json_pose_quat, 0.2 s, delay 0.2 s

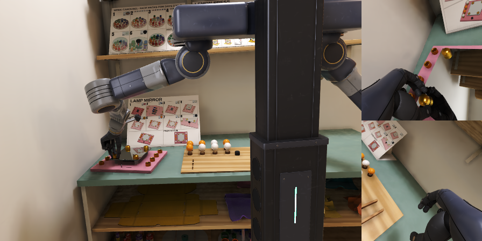R 417 -310 254, 14 3 -99, 96 26 14, 50, tips 15 14 124, 24 79 126, 6 79 125, -10 41 66, -22 39 60. L 472 546 58, 0 -1 -100, -80 -60 1, 26, tips 15 -26 124, 24 -67 125, 6 -67 125, -10 -40 66, -22 -39 59. Base. Camera -800 316 460, 98 -6 -20, -8 -100 -6
{"right": {"position": [0.417, -0.310, 0.254], "rotation": [0.044, 0.607, 0.791, 0.056], "gripper": 0.050, "thumb": [0.015, 0.014, 0.124], "index": [0.024, 0.079, 0.126], "middle": [0.006, 0.079, 0.125], "ring": [-0.010, 0.041, 0.066], "little": [-0.022, 0.039, 0.060]}, "left": {"position": [0.472, 0.546, 0.058], "rotation": [0.004, 0.896, -0.444, 0.000], "gripper": 0.026, "thumb": [0.015, -0.026, 0.124], "index": [0.024, -0.067, 0.125], "middle": [0.006, -0.067, 0.125], "ring": [-0.010, -0.040, 0.066], "little": [-0.022, -0.039, 0.059]}, "base": [0.000, 0.000, 0.000]}

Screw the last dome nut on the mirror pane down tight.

{"right": {"rotation": [0.043, 0.607, 0.791, 0.057], "index": [0.024, 0.080, 0.126]}, "left": {"position": [0.473, 0.548, 0.059], "rotation": [0.002, 0.998, -0.056, 0.002], "thumb": [0.015, -0.027, 0.124], "index": [0.024, -0.066, 0.125], "little": [-0.021, -0.039, 0.059]}}
